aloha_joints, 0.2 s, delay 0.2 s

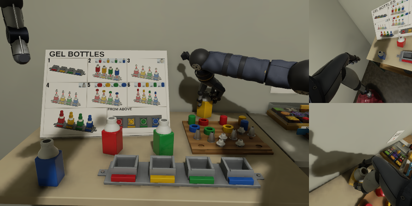R joints 64 41 -54 62 25 -102 119, 642 -501 60, 24 -8 -97, -31 -95 0, 38, tips 15 18 124, 24 70 126, 6 71 125, -9 40 59, -21 40 54. L joints 100 53 -67 111 76 -97 53, 523 227 323, 0 0 -100, -100 0 0, 96, tips 15 12 123, 21 -106 124, 4 -106 125, -13 -107 122, -28 -104 102. Torso joints 587. Base. Camera 201 323 351, 62 -72 -31, -75 -66 2
[1.749, 0.926, -1.163, 1.931, 1.322, -1.688, 0.932, 1.00, 0.015, 0.012, 0.123, 0.021, -0.106, 0.124, 0.004, -0.106, 0.125, -0.013, -0.107, 0.122, -0.028, -0.104, 0.102, 1.111, 0.724, -0.941, 1.075, 0.433, -1.775, 2.082, 0.39, 0.015, 0.018, 0.124, 0.024, 0.070, 0.126, 0.006, 0.071, 0.125, -0.009, 0.040, 0.059, -0.021, 0.040, 0.054, 0.587, 0.000, 0.000, 0.000]

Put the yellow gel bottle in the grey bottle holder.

[1.749, 0.928, -1.162, 1.932, 1.322, -1.688, 0.933, 1.00, 0.015, 0.012, 0.123, 0.021, -0.106, 0.124, 0.004, -0.106, 0.125, -0.013, -0.107, 0.122, -0.028, -0.104, 0.102, 1.150, 0.743, -0.921, 1.150, 0.439, -1.863, 2.055, 0.24, 0.019, 0.056, 0.112, 0.021, 0.049, 0.119, 0.005, 0.054, 0.119, -0.010, 0.042, 0.057, -0.021, 0.042, 0.052, 0.587, 0.000, 0.000, 0.001]
